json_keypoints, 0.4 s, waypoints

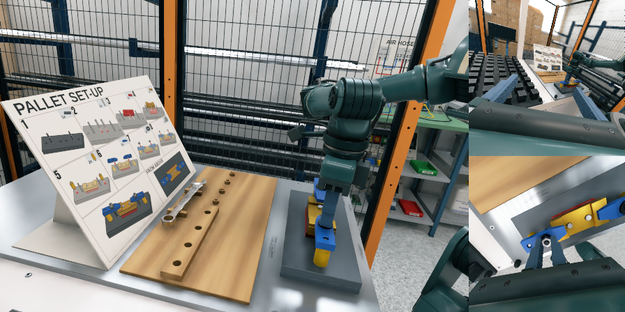R 375 -233 98, -1 -1 -100, -79 -62 1, 16. L 438 278 287, 31 -95 -7, -95 -31 3, 110. Base. Camera 751 78 376, -46 -81 -37, -88 46 8
{"right": {"points": [375.8, -232.3, 217.6, 389.4, -222.3, 97.4, 360.8, -244.6, 97.8]}, "left": {"points": [401.1, 391.5, 295.2, 376.7, 257.4, 288.6, 500.1, 298.2, 285.1]}, "base": [0.0, 0.0, 0.000]}

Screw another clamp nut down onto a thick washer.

{"right": {"points": [376.1, -232.1, 217.6, 391.7, -234.6, 97.6, 360.5, -231.1, 97.6]}, "left": {"points": [401.3, 391.8, 295.1, 376.9, 257.7, 288.5, 500.3, 298.4, 284.9]}}
